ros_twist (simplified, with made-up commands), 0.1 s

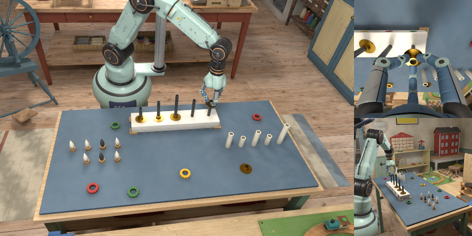R 297 398 140, 1 0 -100, 50 86 0, 16, tips 0 -16 145, 14 8 145, -14 8 145. Base. Camera 1187 59 913, -71 15 -69, 15 99 6

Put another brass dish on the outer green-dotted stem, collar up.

twist: {linear: {x: -0.001, y: 0.001, z: -0.013}, angular: {x: 0.00, y: 0.00, z: 0.00}}
gripper: {position: 0.001}
thumb: {thumb_x: 0.000, thumb_y: 0.000, thumb_z: 0.000}
index: {index_x: 0.000, index_y: 0.000, index_z: 0.000}
middle: {middle_x: 0.000, middle_y: 0.000, middle_z: 0.000}
cmd_vel: {linear: {x: 0.000, y: 0.000}, angular: {z: 0.00}}
